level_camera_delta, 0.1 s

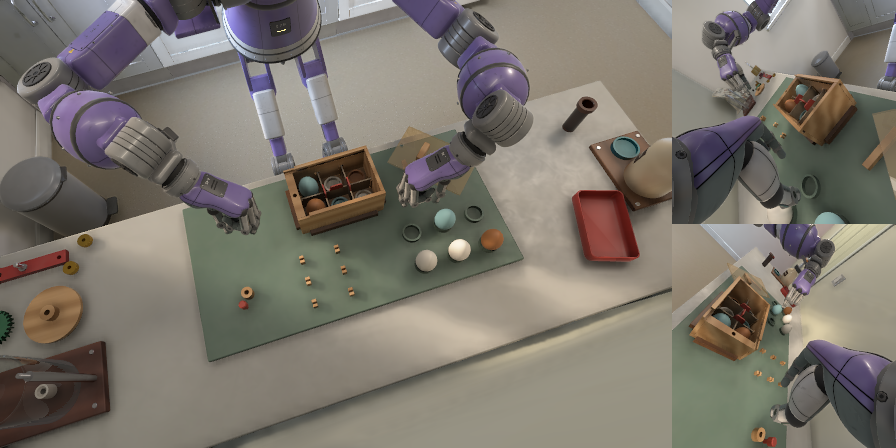R -209 657 272, -1 95 -31, 100 0 -4, 17, tips 15 24 124, 15 69 126, 6 43 74, -10 40 66. L 138 702 345, 1 97 -25, 99 2 13, 29, tips 15 -16 124, 15 -78 126, 6 -44 74, -10 -40 66. Base. Camera 825, -4 92 39, 100 4 0

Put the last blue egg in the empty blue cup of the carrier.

R500500500500500500501t500500500i500500500m500500500r500500500 L550513494506484500501t500500500i500500500m500500500r500500500
